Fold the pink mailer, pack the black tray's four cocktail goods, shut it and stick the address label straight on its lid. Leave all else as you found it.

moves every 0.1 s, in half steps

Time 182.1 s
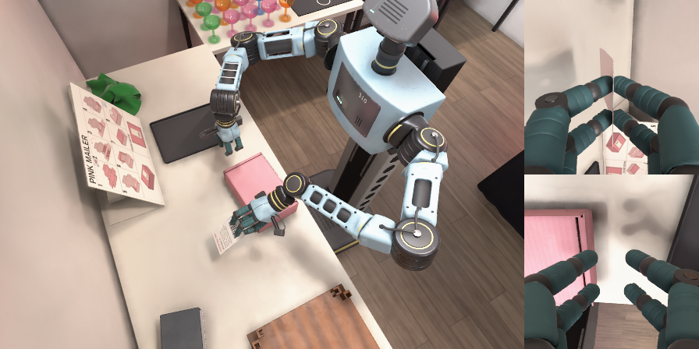C560 R477729408500600500446500584024t519480631i519520631m481520631r481480631e490689482 L488722333425557467448418477000t519507630i519496630m481496630r481507630e586670307

L552510666500486500500
L552510666501486498500e374516574
L552510666501486498500e366508595
L552508666501486498500e363484622
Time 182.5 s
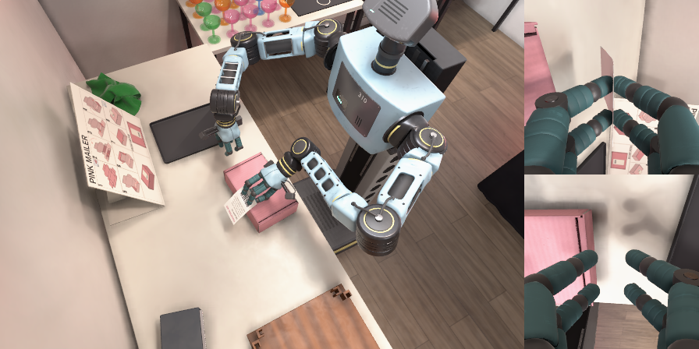C560 R477729408500600500446500584024t519480631i519520631m481520631r481480631e491688482 L495724359427557462450418473000t519507630i519496630m481496630r481507630e567672317

L552510666500486500500e367462646
L544508639500488500500e396456642
L532504589e437466599
L518502543
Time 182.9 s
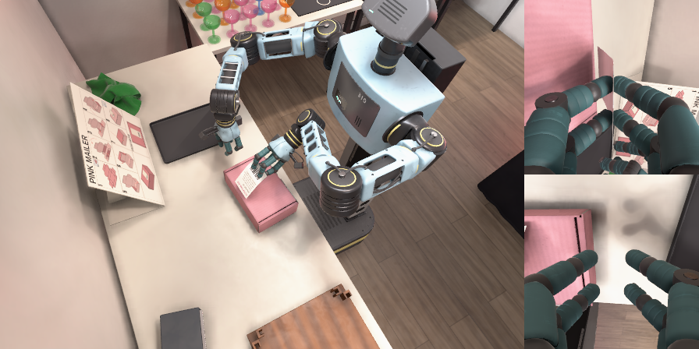C560 R477729409500600500446500584024t519480631i519520631m481520631r481480631e490689482 L503725384430557456452418469000t519507630i519496630m481496630r481507630e549666338

hold
hold
hold
R508504488 L502514501e498492505
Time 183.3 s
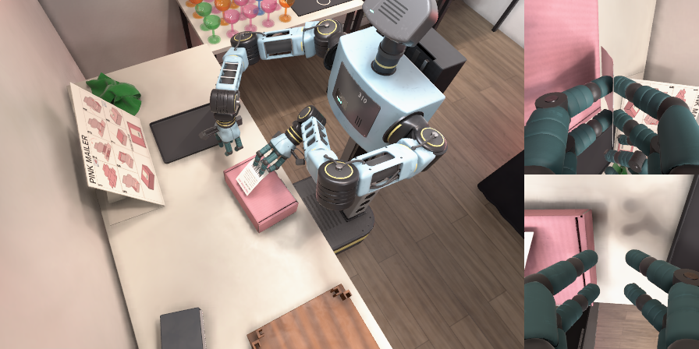C560 R477729408500600500446500584024t519480631i519520631m481520631r481480631e490689482 L504725386431557456452418469000t519507630i519496630m481496630r481507630e548665340

R514508478 L504526502499502497500e494488517
R519512467 L511538505500502496500e492494518
R519514463 L518542508503500493500
R520514461 L523544513506500492500
